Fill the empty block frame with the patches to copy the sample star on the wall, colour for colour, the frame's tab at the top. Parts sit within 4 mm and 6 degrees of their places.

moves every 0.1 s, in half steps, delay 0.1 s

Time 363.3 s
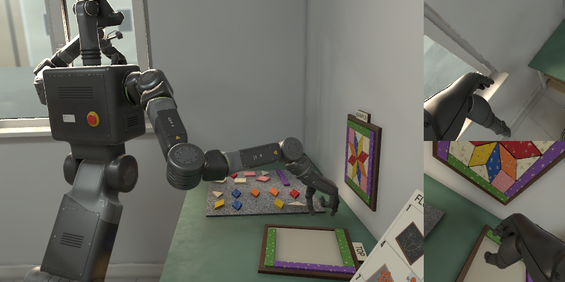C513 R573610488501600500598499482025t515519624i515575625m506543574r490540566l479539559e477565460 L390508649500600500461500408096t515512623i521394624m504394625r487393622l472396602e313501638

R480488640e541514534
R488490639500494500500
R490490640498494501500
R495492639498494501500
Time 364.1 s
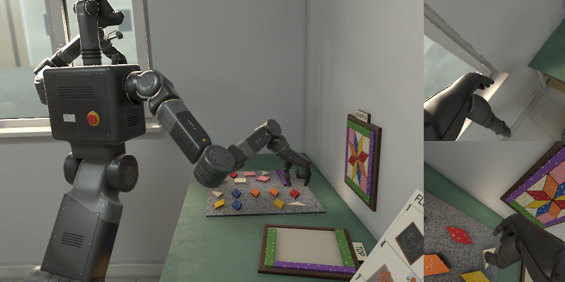C513 R569607538501600499599499490025t515519624i515575625m506543574r490540566l479539559e496569479 L390508649500600500461500408096t515512623i521394624m504394625r487393622l472396602e313501638

R503500640502494499500
R503504640502494499500
R500506639500494500500
R499510638500494500500
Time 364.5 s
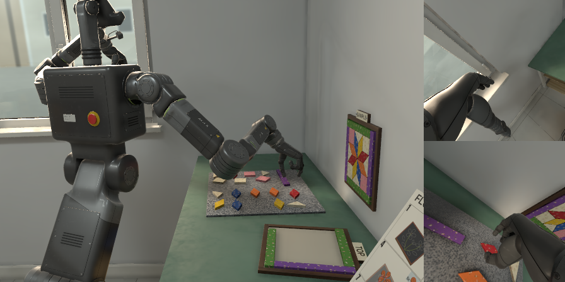C513 R570608568500600500600500494025t515519624i515575625m506543574r490540566l479539559e508571504 L390508649500600500461500408096t515512623i521394624m504394625r487393622l472396602e313501638

R497516635
R496520615502496499500
R494524593
R495524563
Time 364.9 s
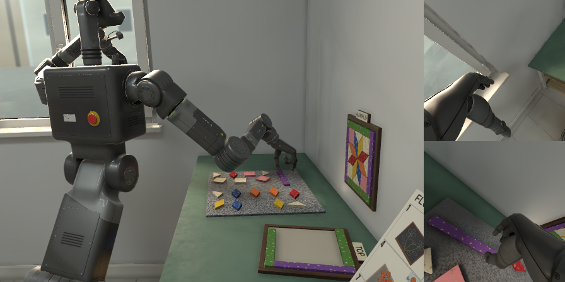C513 R570611591500600499600500496025t515519624i515575625m506543574r490540566l479539559e509573522 L390509649500600500461500408096t515512623i521394624m504394625r487393622l472396602e313501638

R496524539502498499500
R498520520
R496516508
R497508503
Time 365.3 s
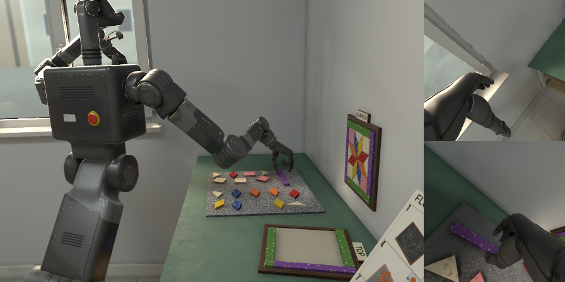C513 R569616600500600499600500497025t515519624i515575625m506543574r490540566l479539559e507574531 L390509649500600500461500408096t515512623i521394624m504394625r487393622l472396602e313501638

hold
hold
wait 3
R499496496
hold
